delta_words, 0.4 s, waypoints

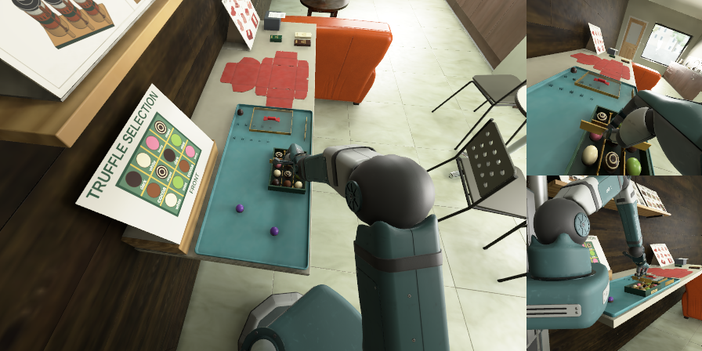R 81 709 507, -36 91 19, 32 -7 94, 0, tips 15 41 124, 17 52 126, 6 45 63. Base. Head 55 58. Camera 797, 0 85 53, 100 0 0

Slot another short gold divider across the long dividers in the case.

R left 1 near 1 tipaway 0t502511496i502489496m500500500 B511500500 E499500
